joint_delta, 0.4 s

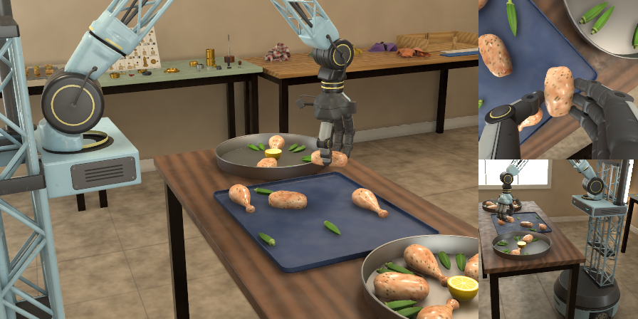R joints 8 37 7 103 -6 40 -36, 729 -27 109, 1 1 -100, 78 62 2, 48, tips 0 -36 175, 30 36 178, 0 35 178, -30 33 177. Torso joints 533. Base. Camera -92 -1344 604, 36 88 -31, 92 -39 -3

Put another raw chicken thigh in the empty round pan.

R444531537444468530463485t500510498i500494499m500494499r500497500 B500500500
